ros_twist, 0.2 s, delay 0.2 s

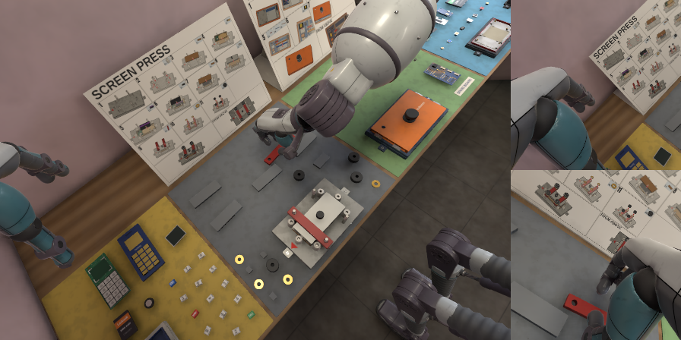R 690 170 31, -1 0 -100, 100 4 -1, 15, tips 24 33 133, 26 83 136, 9 54 92. L 704 583 325, 0 0 -100, -95 30 0, 119, tips 21 14 152, 30 -130 154, 6 -130 154. Camera 395 442 648, 41 -26 -88, -68 -72 -10

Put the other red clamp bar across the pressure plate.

right_twist: {linear: {x: 0.003, y: -0.006, z: 0.000}, angular: {x: 0.00, y: 0.00, z: 0.00}}
right_gripper: {position: 0.015}
right_thumb: {thumb_x: 0.000, thumb_y: 0.000, thumb_z: 0.000}
right_index: {index_x: 0.000, index_y: 0.000, index_z: 0.000}
right_middle: {middle_x: 0.000, middle_y: 0.000, middle_z: 0.000}
left_twist: {linear: {x: 0.000, y: -0.001, z: 0.000}, angular: {x: 0.00, y: 0.00, z: 0.00}}
left_gripper: {position: 0.119}
left_thumb: {thumb_x: 0.000, thumb_y: 0.000, thumb_z: 0.000}
left_index: {index_x: 0.000, index_y: 0.000, index_z: 0.000}
left_middle: {middle_x: 0.000, middle_y: 0.000, middle_z: 0.000}
